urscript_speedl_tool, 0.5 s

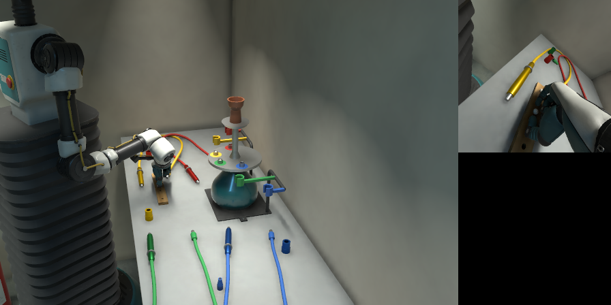R -271 915 1566, 0 100 0, -25 0 97, 13, tips 18 27 106, 18 66 107, 6 44 74, -10 40 66, -21 39 60. Base. Camera 922, 0 44 90, 100 -1 0

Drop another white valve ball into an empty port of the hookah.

speedl(in_tool([0.000, 0.000, 0.000, 0.00, 0.00, 0.00]), a=5)
rq_move(243)
set_thumb([0.000, 0.005, 0.001])
set_index([0.000, -0.010, 0.001])
set_middle([0.000, 0.000, 0.000])
set_ring([0.000, 0.000, 0.000])
set_little([0.000, 0.000, 0.000])
set_base([0.000, 0.000, 0.000])
